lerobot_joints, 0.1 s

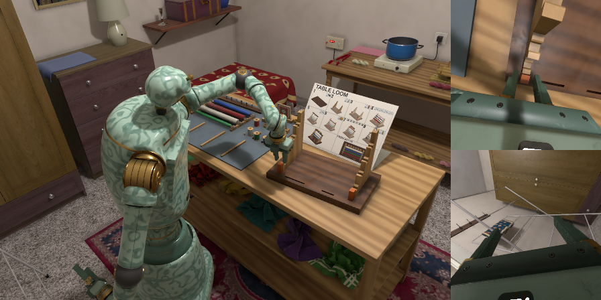R joints 4 35 -111 50 -79 104 -146, -229 -271 668, -80 45 40, -14 51 -85, 110. L joints 117 32 -114 101 116 -95 -26, 542 185 881, 12 18 -98, 85 -52 0, 30. Torso joints 229. Base. Camera 496 -1043 1767, -13 82 -56, 99 11 -7
{"right_j1.pos": 4.2, "right_j2.pos": 35.2, "right_j3.pos": -110.6, "right_j4.pos": 50.0, "right_j5.pos": -79.1, "right_j6.pos": 104.2, "right_j7.pos": -145.7, "right_grip.pos": 100, "left_j1.pos": 116.6, "left_j2.pos": 31.9, "left_j3.pos": -113.7, "left_j4.pos": 100.6, "left_j5.pos": 116.5, "left_j6.pos": -94.6, "left_j7.pos": -25.6, "left_grip.pos": 27, "t1.pos": 228.7, "forward.pos": 0.0, "left.pos": 0.0, "turn_left.pos": 0.0}

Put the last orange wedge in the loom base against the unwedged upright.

{"right_j1.pos": 4.2, "right_j2.pos": 35.2, "right_j3.pos": -110.6, "right_j4.pos": 50.1, "right_j5.pos": -79.1, "right_j6.pos": 104.2, "right_j7.pos": -145.7, "right_grip.pos": 100, "left_j1.pos": 116.9, "left_j2.pos": 32.0, "left_j3.pos": -113.7, "left_j4.pos": 100.5, "left_j5.pos": 116.8, "left_j6.pos": -94.8, "left_j7.pos": -25.7, "left_grip.pos": 27, "t1.pos": 228.7, "forward.pos": -0.1, "left.pos": -0.1, "turn_left.pos": 0.0}
